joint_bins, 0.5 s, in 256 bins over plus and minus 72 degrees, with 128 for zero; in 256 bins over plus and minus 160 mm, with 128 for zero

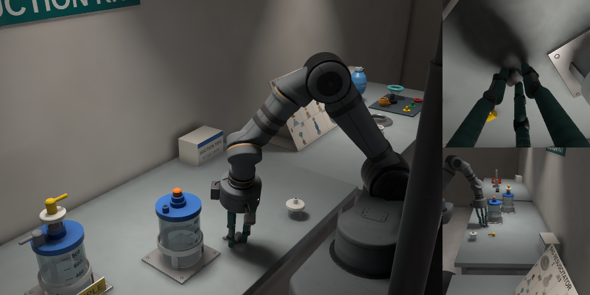R joints 82 -117 27 116 -31 40 38, 404 -2 19, 18 -13 -98, -5 99 -14, 28. Torso joints 655. Camera -172 782 740, 56 -71 -42, -79 -61 -2

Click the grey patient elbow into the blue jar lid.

124 155 122 126 173 126 68 51 128
